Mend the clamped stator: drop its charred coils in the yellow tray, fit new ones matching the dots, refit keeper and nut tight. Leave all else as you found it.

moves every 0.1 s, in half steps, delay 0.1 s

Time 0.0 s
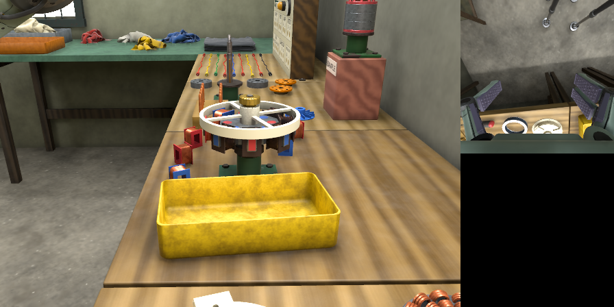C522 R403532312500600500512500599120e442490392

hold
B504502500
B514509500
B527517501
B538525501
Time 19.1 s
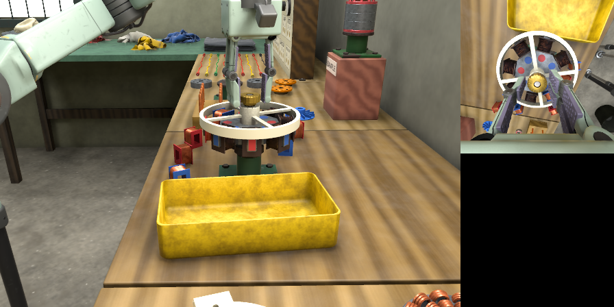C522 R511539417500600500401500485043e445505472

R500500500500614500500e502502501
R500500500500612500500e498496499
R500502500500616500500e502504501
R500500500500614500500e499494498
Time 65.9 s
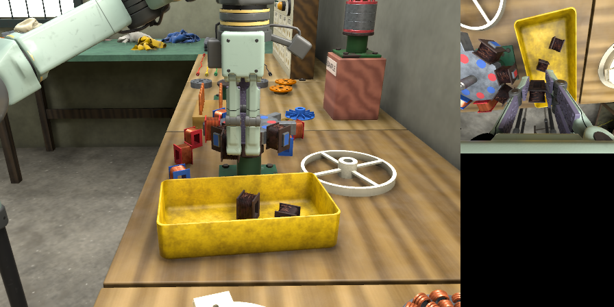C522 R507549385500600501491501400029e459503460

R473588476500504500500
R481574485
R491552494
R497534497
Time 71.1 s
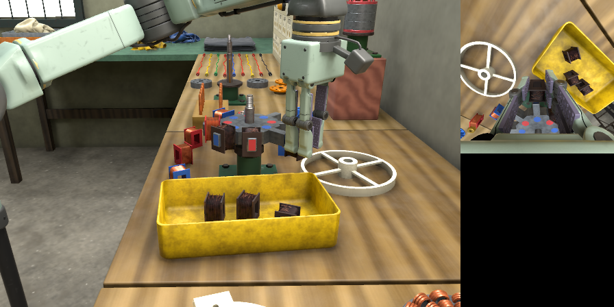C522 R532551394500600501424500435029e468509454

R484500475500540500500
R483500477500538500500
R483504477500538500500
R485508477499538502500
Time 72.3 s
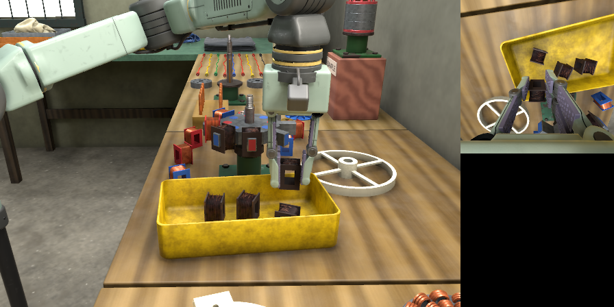C522 R525559383500600500401500514029e470513453

R499532498500530500500
R499536498500520500500
R500534500500510500500
R500526500
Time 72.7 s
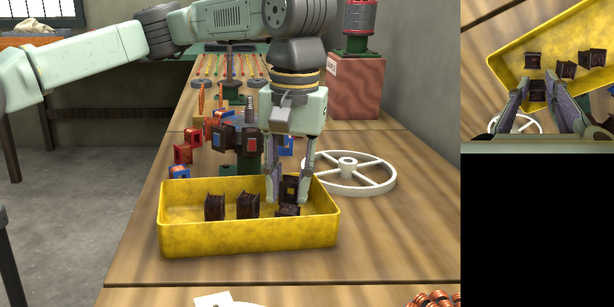C522 R524566382500600500406500535029e470517454

R500514500
hold
R500500500
hold
R500500500500500500511
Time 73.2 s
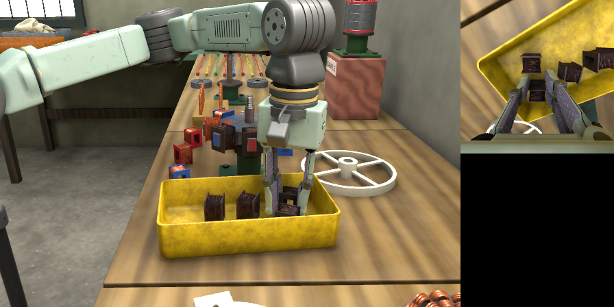C522 R524570382500600500407500537029e471519454

hold
hold
hold
R500498500
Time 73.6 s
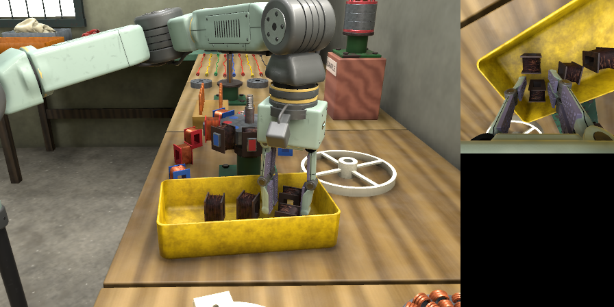C522 R524570382500600500407500537040e471519454

R500484500
R499466502
R497440503500494500500
R492422508500486500500
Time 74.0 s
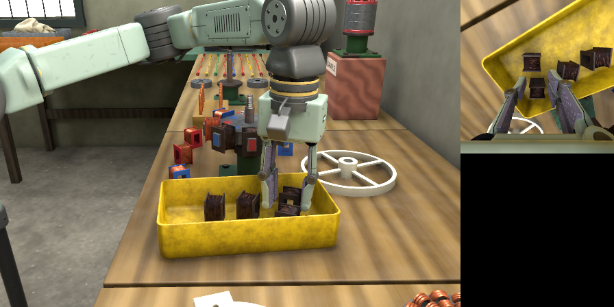C522 R524567382500600500407500537040e470518454

R485408517500476500500
R479408525500470500500
R474424528500470500500
R473452532500474500500
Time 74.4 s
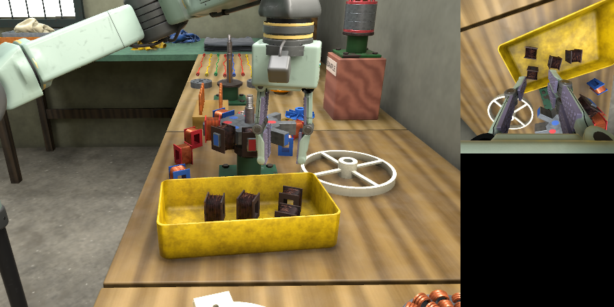C522 R521548386500600500402500521040e466508455

R467476537501478502500
R462492542499480502500
R470504535500484500500
R479512523500488500500
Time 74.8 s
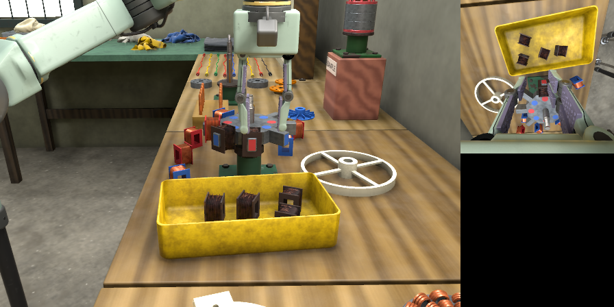C522 R514542393500600500400500504040e459504461

R489528511
R497542505
R499540502
R500528500
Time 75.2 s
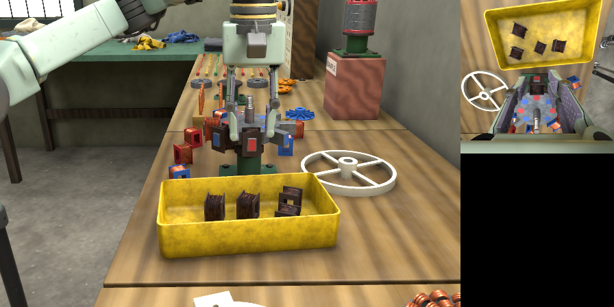C522 R511547396500600500400500499040e456506465

R500516500500498500500
hold
hold
R500500500500500500480
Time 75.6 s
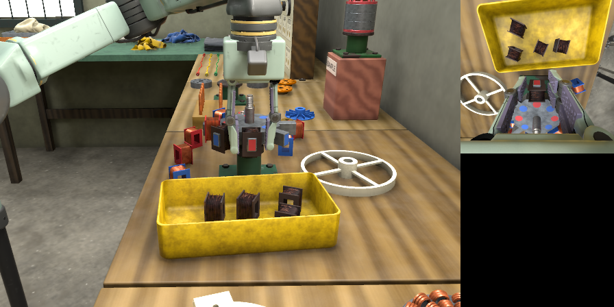C522 R512551397500600500400500498040e456508465

hold
hold
hold
hold
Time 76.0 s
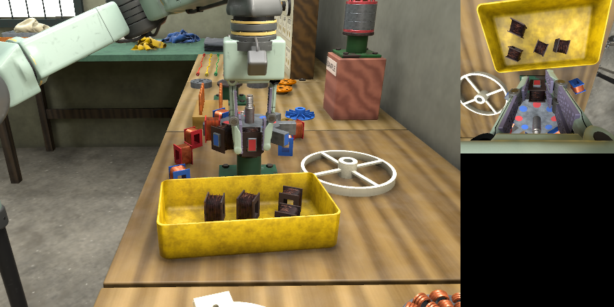C522 R512551397500600500400500498030e456508465

hold
hold
hold
R500498485
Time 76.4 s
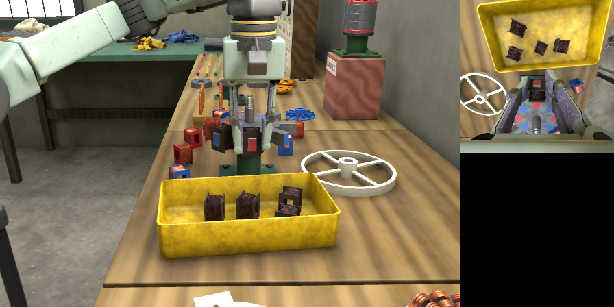C522 R512551397500600500400500498029e456508465

R500498469
R502500455
R499500448
R492500444500504500500
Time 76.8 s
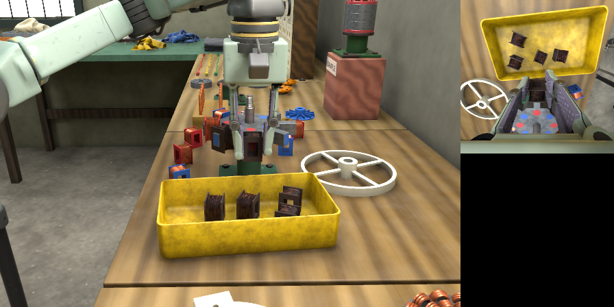C522 R512551390500600500400500498029e459507462

R485500440500508500500
R478502434500510500500
R476508427500510500500
R479536439500510500500
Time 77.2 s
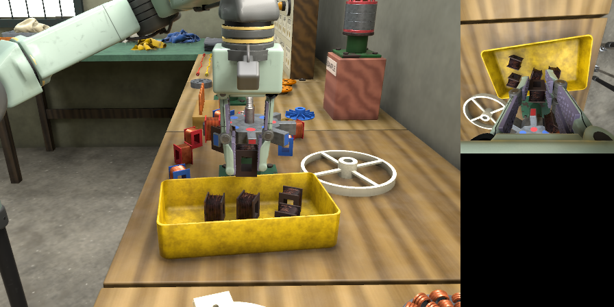C522 R508551376500600500400500504029e465506455

R488562461498510499500
R494574482498508501500
R498566493498506499500
R499552498500504500500
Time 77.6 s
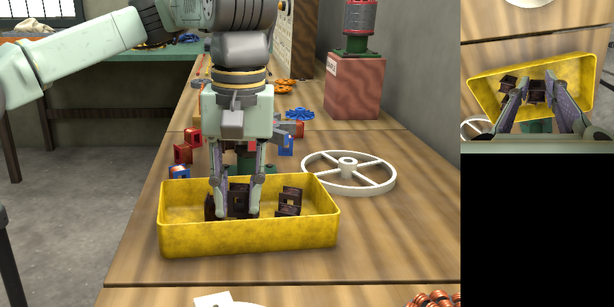C522 R506564369500600500401500510029e470510451

R499532502
R499514502
hold
R500500500
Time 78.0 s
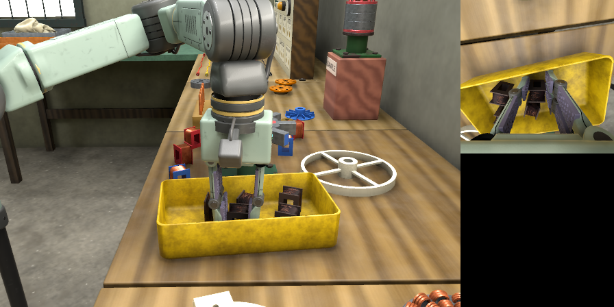C522 R506570369500600500401500511029e471513452

hold
R500500500500500500511
hold
hold
hold
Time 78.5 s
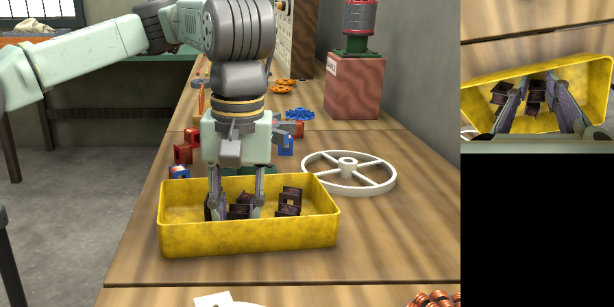C522 R506570369500600500401500511036e471514452

R500496500
R500484500
R500468500
R498448508500504500500
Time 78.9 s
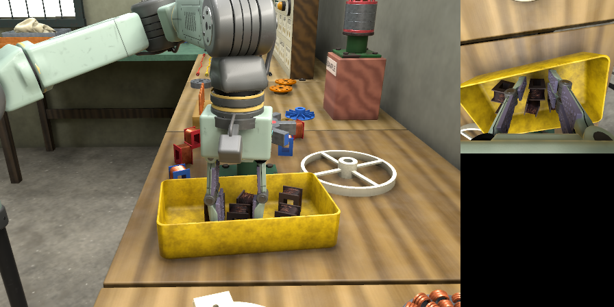C522 R506568369500600500401500511040e471513452

R495434517500510500500
R491436533500520500500
R489446549500530500500
R486454558500536500500
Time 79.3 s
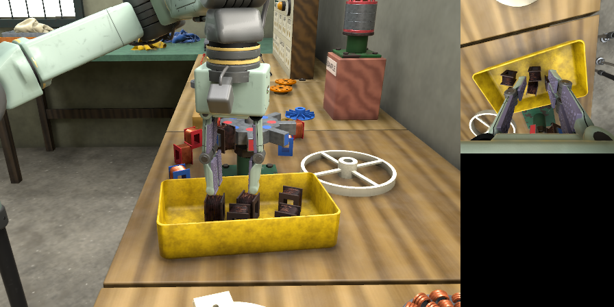C522 R504555374500600500402500522040e467508454

R484456560500538500500
R483460562502536501500e455484538
R482464566501536502500e449478536
R482472568501536502500e453494537
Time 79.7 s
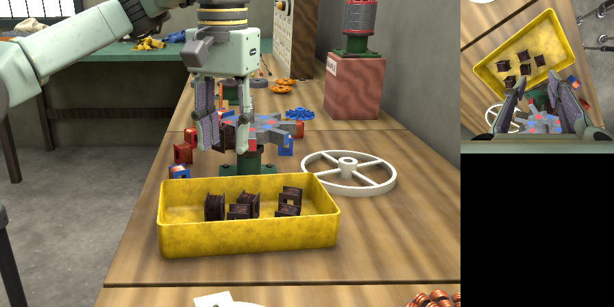C522 R501546387501600500412501547040e459507462

R484478568500536500500e450500538
R486492558500530500500e450490532
R488504544502524501500e460494525
R493526525
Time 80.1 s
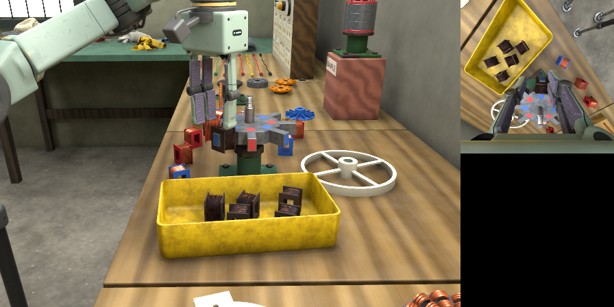C522 R498542400500600500426501567040e448505470

R497542510500504500500
R499540502
R500530500
R502514501
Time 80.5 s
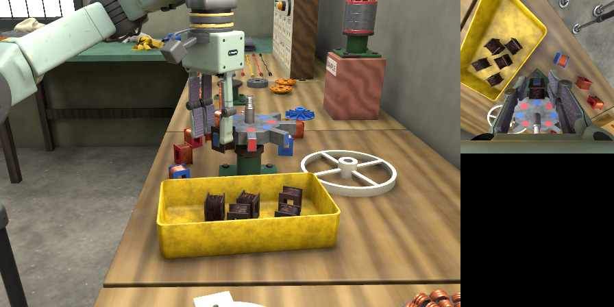C522 R497550402500600500428500570040e445509473

R500506500
hold
R500500500500500500480
hold
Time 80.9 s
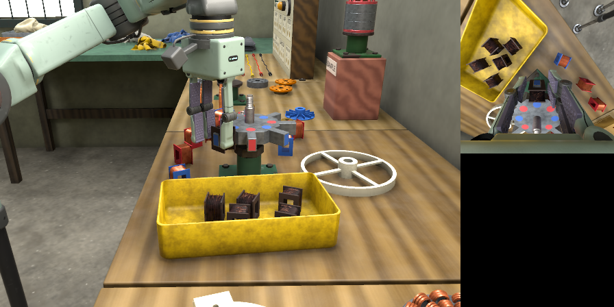C522 R497551402500600500428500570040e445510474

hold
hold
hold
hold
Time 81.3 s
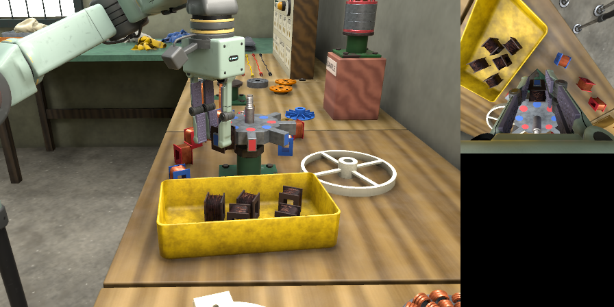C522 R497551402500600500428500570029e445510474

hold
hold
R489500489
R479500478
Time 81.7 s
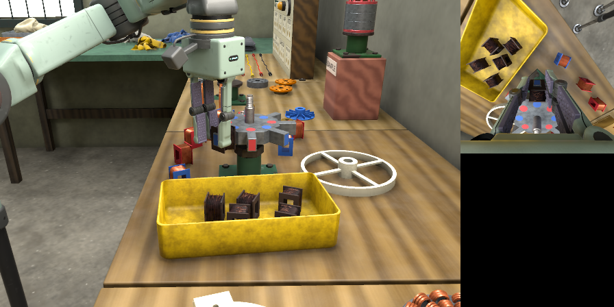C522 R497551402500600500428500570029e445510474

R471498469
R469498463499498502500
R476498458499492502500
R490500452500486500500
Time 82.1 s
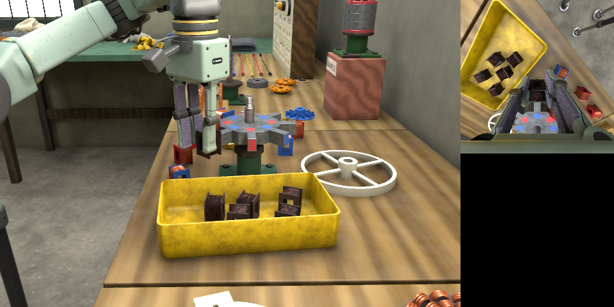C522 R491551395500600500427500569029e446508472

R500500438500476500500
R504500424500468500500
R506504415500464500500
R506514417498464499500e552484444
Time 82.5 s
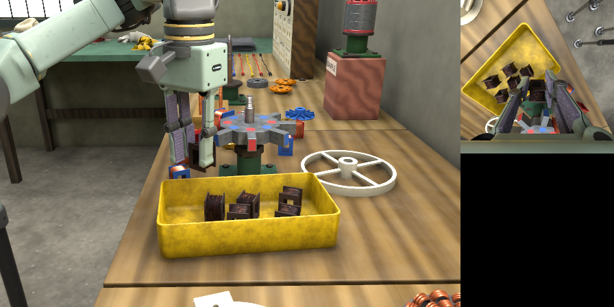C522 R491551381500600501416499554029e454502465

R505538435498464499500e550518460
R504562455498466499500e538528475
R502570478498472499500e522524489
R500566492501480498500
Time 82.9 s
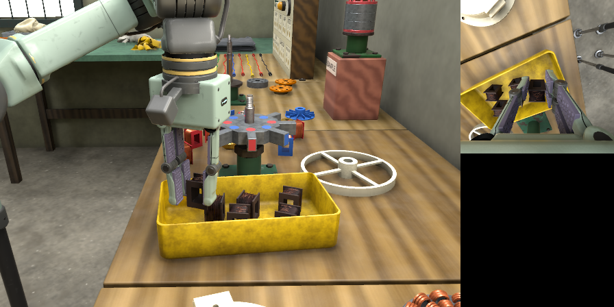C522 R492561369499600500405499531029e464503455

R500548500
R500532500500498500500
R499514502
hold
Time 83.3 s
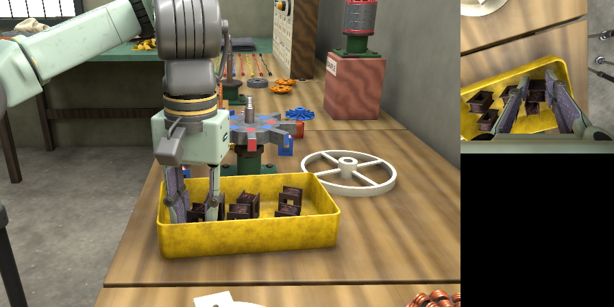C522 R492570368500600501403500524029e466506454

R500500500
hold
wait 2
R500500500500500500511
hold
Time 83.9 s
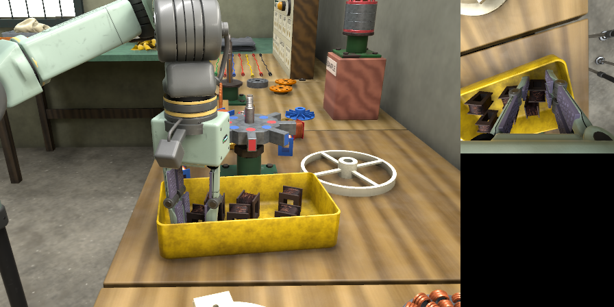C522 R492570368500600500403500525029e466506455

hold
hold
hold
hold
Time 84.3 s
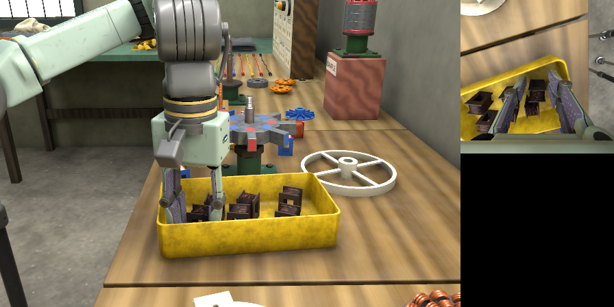C522 R492570368500600500403500524040e466506455

R500492500
R500478500
R499456504
R497438512
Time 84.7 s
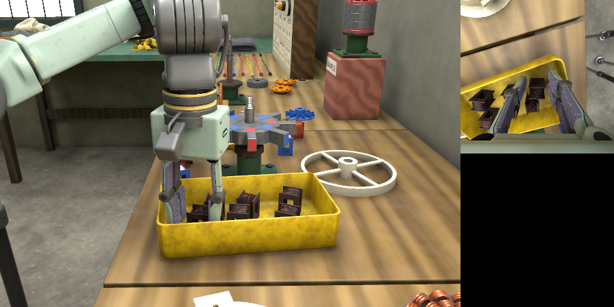C522 R492567368500600500403500525040e466506454

R493438527500492500506
R488456551500478500500
R484476566500468500500
R482488574500464500500
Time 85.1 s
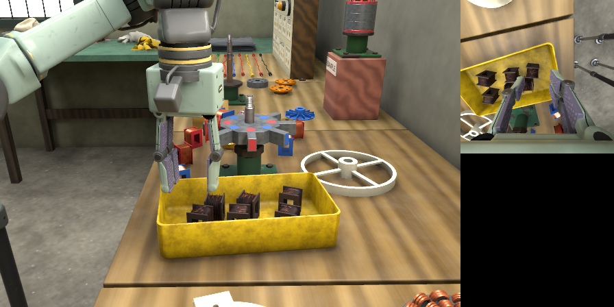C522 R490556376500600500401500514046e459501459

R481494578500464500500
R481496578500464500500
R482496576501464502500
R482496574501464502500
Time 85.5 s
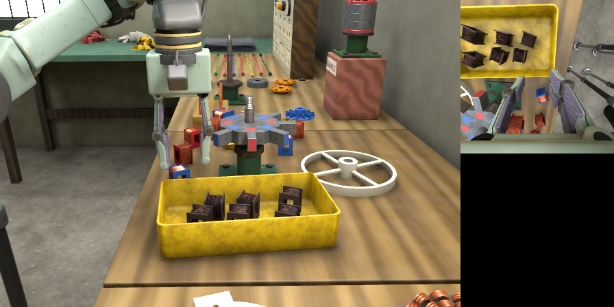C522 R486554392501600500401501487046e444500470

R485508562500468500500
R490526547500472500500
R493536527502478501500
R497532512502484501500
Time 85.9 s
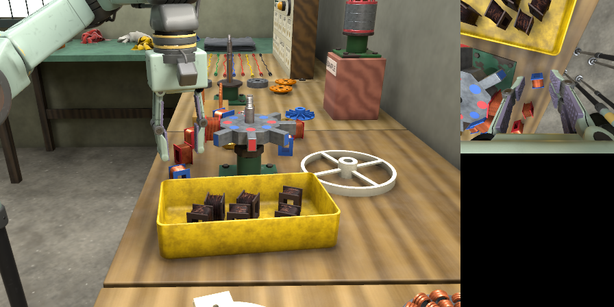C522 R483557404500600500406500466046e431502477

R499520504500490500500
hold
hold
R500500500
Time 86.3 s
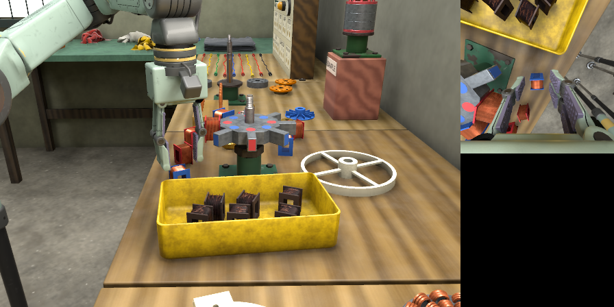C522 R483561405500600500408500460046e430503478

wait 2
R502510501500496500492
R502522501500492500500
R502532501
R500534500
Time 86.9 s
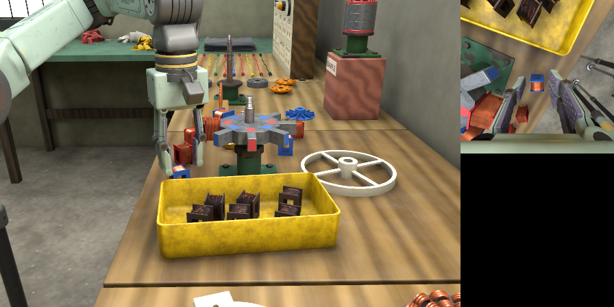C522 R483564405500600500410500457040e430503479

R500528500
R500520500
hold
hold
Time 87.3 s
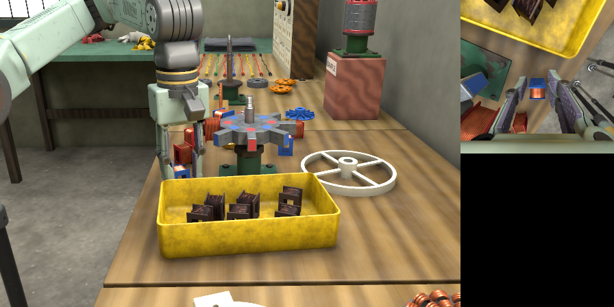C522 R483569405500600500410500457038e431506479

hold
R500500500500500500482
hold
hold
hold
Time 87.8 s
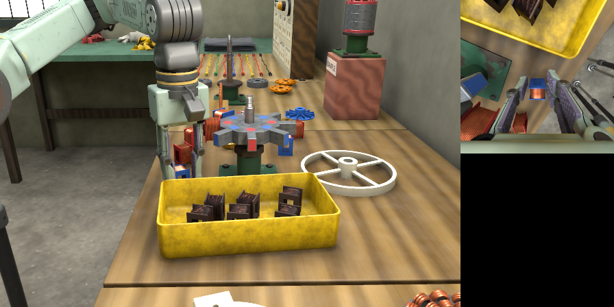C522 R483569405500600500410500457032e431506479

hold
hold
hold
hold
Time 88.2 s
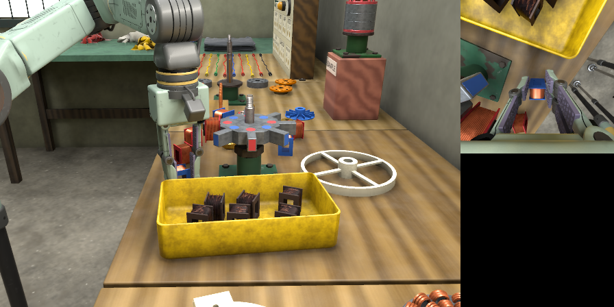C522 R483569405500600500410500457029e431506479

R501484498
R502468494
R509450475500496500500e527490484
R516438455500492500500e553492473
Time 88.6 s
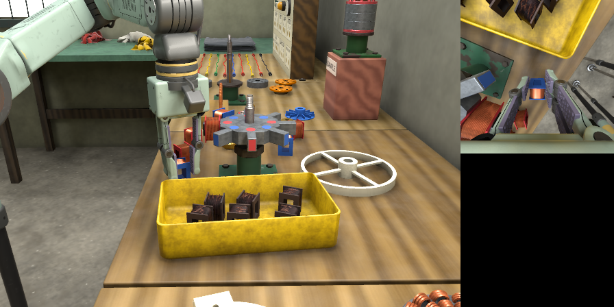C522 R483565404500600500410500457029e431504479

R525430438502488501500e563472459
R529426431500488500500e564460447
R532426428500488500500e573478445
R538428427500488500500e572482441
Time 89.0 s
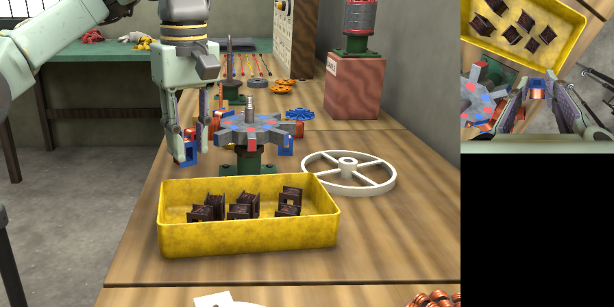C522 R489550391500600500414500449029e443499471

R550438430500488500500
R564446440501488498500e563484434
R581468460499486498500e564512445
R593496486498486499500e550520460
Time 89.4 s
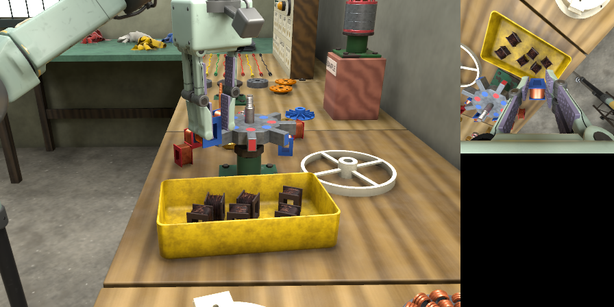C522 R500537377500600500419500442029e458495457

R597518516500488500500e533522478
R591530541501488498500
R580538557501488498500
R572542565501488498500
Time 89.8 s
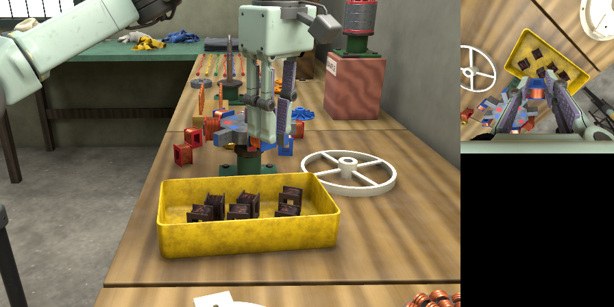C522 R520541381499600500425499434029e466500451

R562538562501490498500e496516514
R550532555501492498500e493506511
R533522540501494498500
R519514524501496498500
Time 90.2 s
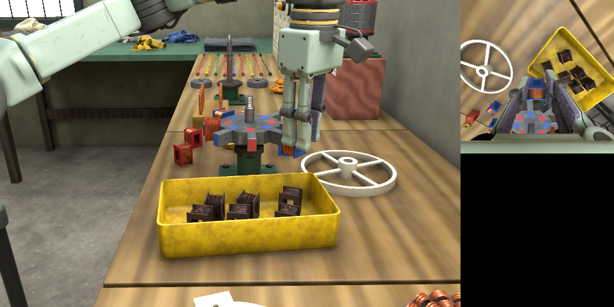C522 R532548393499600500430499429029e466503452

R509508513
hold
hold
hold
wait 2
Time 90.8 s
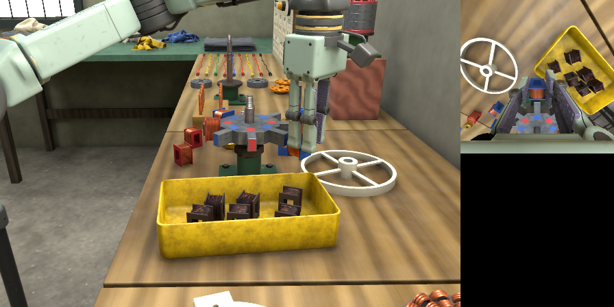C522 R533549395500600500430500428029e466504453

R499498498
hold
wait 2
R494500507
R489500511
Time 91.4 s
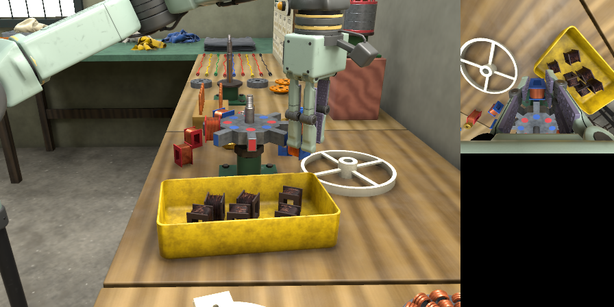C522 R533549395500600500430500428029e466504453

R488500513
R489500511
R486500513
R484498514
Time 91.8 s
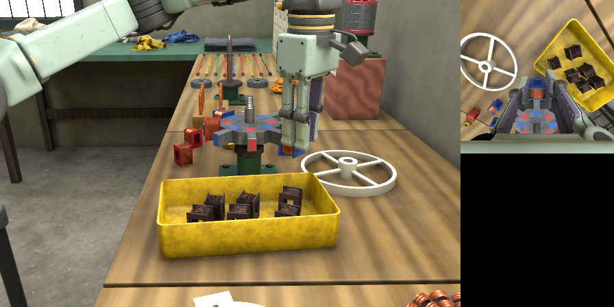C522 R531549398500600500430500428029e464504456

R483498516
R481500518
R481500518
R484500514
